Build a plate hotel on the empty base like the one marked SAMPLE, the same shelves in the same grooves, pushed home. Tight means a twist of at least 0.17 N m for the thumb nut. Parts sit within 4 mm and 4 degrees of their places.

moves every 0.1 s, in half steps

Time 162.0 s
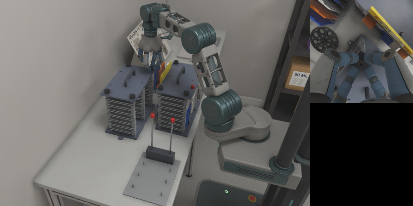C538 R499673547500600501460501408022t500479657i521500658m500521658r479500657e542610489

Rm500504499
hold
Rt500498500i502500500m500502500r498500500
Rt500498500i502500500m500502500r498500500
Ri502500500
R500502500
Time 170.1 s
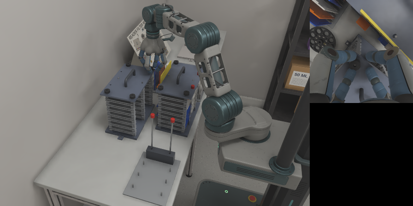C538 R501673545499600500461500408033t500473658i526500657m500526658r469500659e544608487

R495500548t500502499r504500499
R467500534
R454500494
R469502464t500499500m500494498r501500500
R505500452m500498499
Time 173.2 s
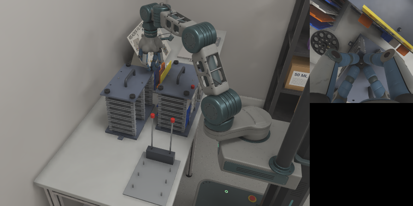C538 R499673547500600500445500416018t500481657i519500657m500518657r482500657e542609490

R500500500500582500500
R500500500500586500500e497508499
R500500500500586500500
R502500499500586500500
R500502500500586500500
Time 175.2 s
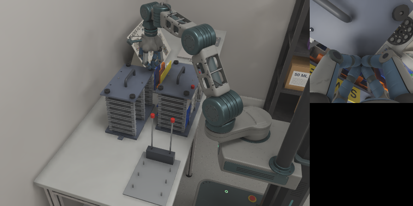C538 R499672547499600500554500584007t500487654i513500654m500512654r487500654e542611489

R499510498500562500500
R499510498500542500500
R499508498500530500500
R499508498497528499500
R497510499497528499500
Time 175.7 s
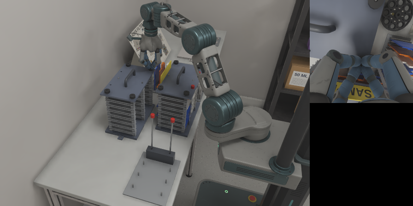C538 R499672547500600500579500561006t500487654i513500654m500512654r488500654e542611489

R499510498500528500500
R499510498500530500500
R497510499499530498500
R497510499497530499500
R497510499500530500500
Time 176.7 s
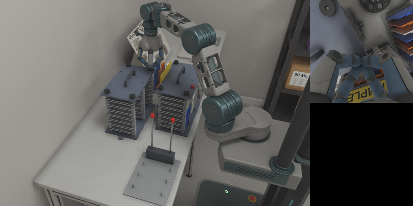C538 R499672547500600500599500490006t500487654i512500654m500512654r487500654e542611490

R499510498500580500500
R497510499500552500500
R498510501
hold
hold
R498500501
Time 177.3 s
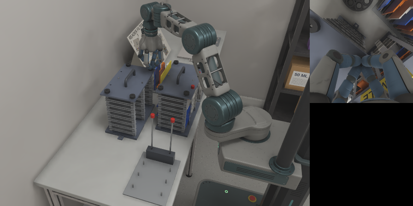C538 R499672547500600500592501460007t500486654i513500654m500512654r487500654e542610489

hold
hold
hold
R500500500
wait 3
Rm500490494
Rt500500499i496500497m500497497r504500497
Rt500492502i507500501m500508501r493500501
Rt500487503i514500503m500515503r486500503
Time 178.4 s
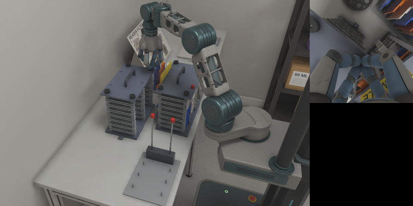C538 R499672547500600500592500461007t500486654i513500654m500512654r487500654e542610489

Rt500488503i515500504r485500504
Ri510500502r490500502
Ri504500501
Rt500499500
R500502500500490500500
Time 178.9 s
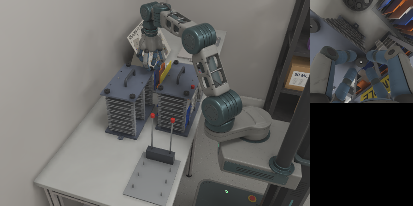C538 R499672547500600500592500460035t500473657i527500657m500527657r473500657e542610489

R500506500500450500500
R498508501500410500500
R498506501500390500500
R500502500500386500500
R502500499500386500500
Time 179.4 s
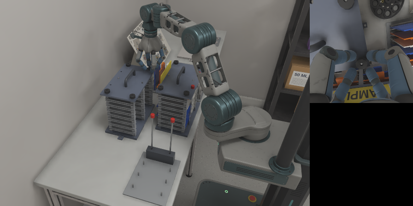C538 R499673547500600500594500535035t500473657i528500658m500527657r472500657e542610490

R500500500500388500500
R500500500500388500500
R500500500500386500500e498504501
R500500500500386500500
R500500500500388500500
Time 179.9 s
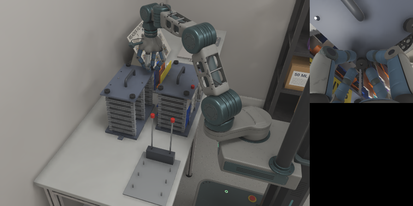C538 R499673547500600500516500599035t500473657i528500658m500527657r472500657e542610490

R500500500500388500500
R500500500500388500500
R500500500500388500500
R500500500500386500500
R500500500500386500500
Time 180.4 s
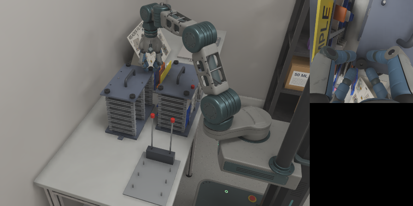C538 R499673547500600500423500563035t500473657i528500658m500527657r472500657e543609490

R500498500500388500500
R501500502502388499500e496504495
R500500500502386499500
R499500498500386500500
R500500500500388500500
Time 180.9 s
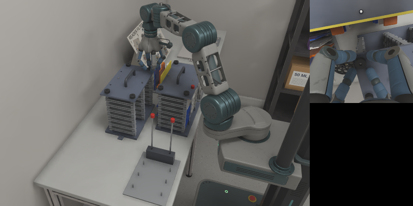C538 R499673547500600500407500464035t500473657i528500658m500527657r472500657e543608490

R501500502500388500500
R499500498500398500500
R500500500500438500500e499504498
R501500502500478500500
hold
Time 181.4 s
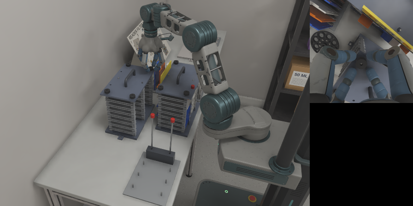C538 R499673547500600500451500413035t500473657i528500658m500527657r472500657e543608490

hold
Rt500505500i495500500m500496500r504500500
hold
Rt500505500i495500500m500496500r504500500
Rt500505500i495500500m500496500r504500500
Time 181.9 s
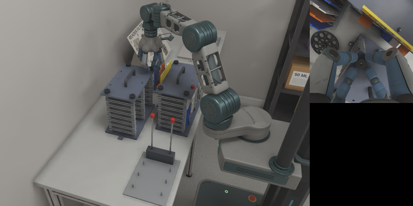C538 R499673547500600500451500413027t500477657i523500658m500524657r476500657e543608490

Rt500505500i495500500m500496500r504500500
Rt500505500i495500500m500496500r504500500
Rt500499500i499500500m500495500r504500500
Rm500501500r502500500
Rt500506497i491500496m500493497r506500497
Rt500511495i486500493m500489494r511500494
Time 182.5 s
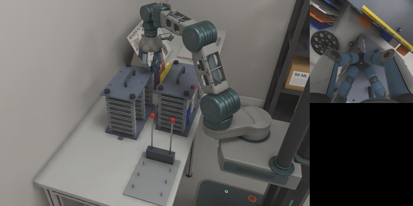C538 R499673547500600500451500413021t500481657i520500658m500520657r480500657e543608490

R500500500500508500500i485500493m500487494r512500494
R499500498500538500500t500510496i485500493m500486493r513500494
R499500498500568500500t500510496i484500492m500485493r514500493
R499500498500582500500t500509496i486500493m500487494r512500494
R499500498500584500500t500510495i485500492m500486493r513500493
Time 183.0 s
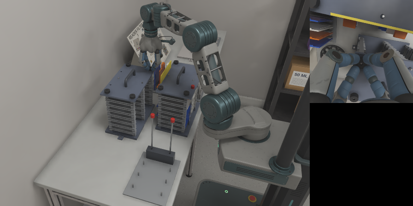C538 R499673547500600500415500447017t500482657i518500657m500518657r482500656e543608490

R498502501500586500500t500511495i483500491m500485492r515500492
R498504501500582500500t500508496i487500493m500488494r511500495
R498508501497560499500t500502499i495500498m500496498r503500499
R498510501497540499500t500502499i495500498m500496498r504500498
R498510501500530500500i494500498m500495498r505500498
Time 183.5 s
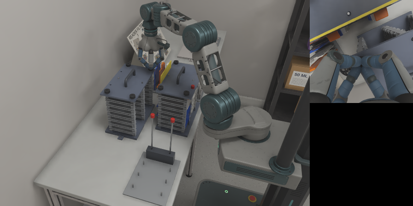C538 R499672547500600500400500500006t500488654i512500654m500513654r487500654e543608490

R498508501500528500500t500503499i493500497m500494497r506500497
R498508501500528500500t500504499i492500496m500493497r507500497
R499510503500534500500t500505498i491500495m500492496r508500496
R498510501500554500500i490500494m500491495r509500495e497510497
R498510501498570501500t500506497i489500494m500489494r510500494
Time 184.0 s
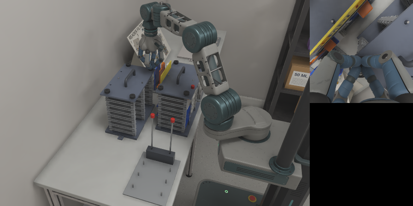C538 R499672547500600500407500537007t500487655i512500655m500513655r486500654e542609489

R498510501498558501500
R498510501499540498500
R500510500499532498500
R500510500500530500500
R501510502500528500500
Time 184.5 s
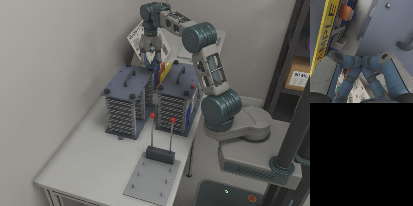C538 R499672547500600500424500565006t500488654i511500654m500513654r486500654e542609489

R501510502500534500500
R501510502498554501500
R501510502498574501500
R501510502499584498500
R501510502499582498500
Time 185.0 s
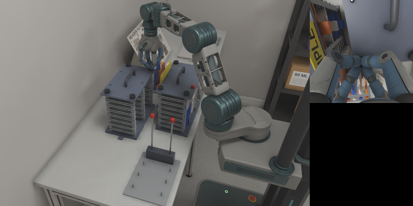C538 R498672547500600501475499597007t500488654i512500654m500514655r486500654e542609489

R501510502497562499500
R501510502498540501500
R503510501500530500500
R502510499500530500500
R501510502499530498500
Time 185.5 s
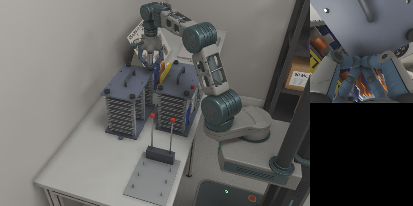C538 R498672547499600501508499600006t500488654i511500654m500513654r487500654e543609489

R501510502497534499500
R501510502497554499500
R503510501499570498500
R502510499499560498500
R502510499500542500500
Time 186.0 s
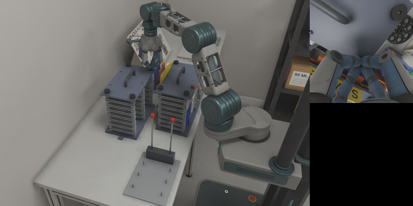C538 R498672547500600501554500584007t500488654i512500655m500513655r486500654e542609489

R502510499498532501500
R502510499497530499500
R502510499497528499500
R502510499499534498500
R502510499499554498500
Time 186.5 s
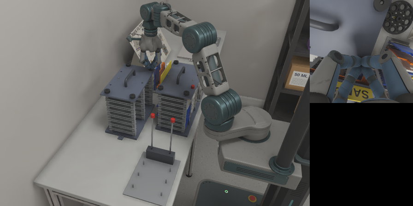C538 R498672547499600501577500564006t500488654i512500654m500513654r487500654e543609489

R502510499497574499500
R502510499497584499500e498510501
R502510499497582499500
R501510497499562498500
R501510497499540498500
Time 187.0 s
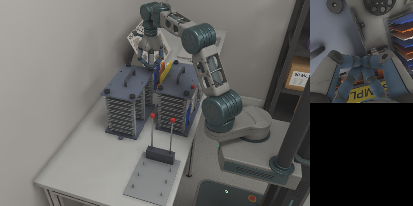C538 R499672547500600501600500505006t500488654i512500654m500513654r487500654e542610489

R501510497500530500500
R502510499498528501500
R500510500497528499500
R499510498497534499500
R499510498499556498500
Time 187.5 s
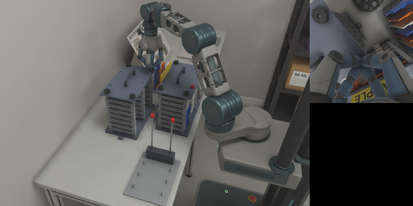C538 R499672547499600501597501476006t500488655i512500655m500513654r486500654e542610489

R501510497499568498500
R499510498497546499500
hold
hold
hold
R498500501500500500500
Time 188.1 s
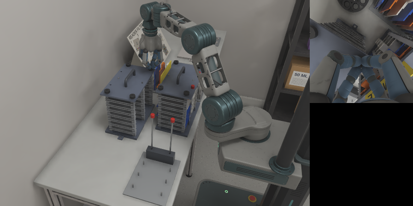C538 R499672547500600500587500451007t500488655i512500655m500513655r486500654e542611490

hold
hold
hold
R500500500
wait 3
Rm500489494
Rt500503498i492500495m500492495r507500496
Rt500495501i503500500m500502500r498500500
Rt500487502i513500502m500512502r489500502
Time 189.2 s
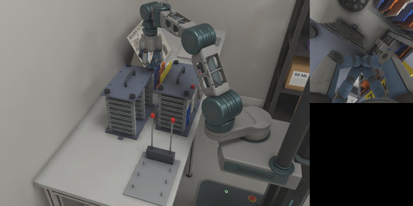C538 R499672547500600500587500451007t500487654i512500654m500514654r486500654e542611490

Rt500485503i515500503m500514503r486500503
Ri513500503r488500503
hold
hold
Ri501500500
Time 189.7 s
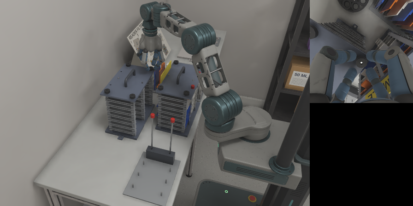C538 R499672547500600500587500451035t500473657i527500657m500527657r473500657e542610490

R500504500500468500500
R499508498500422500500
R499508498500394500500
R501504497500388500500
R502500499500388500500
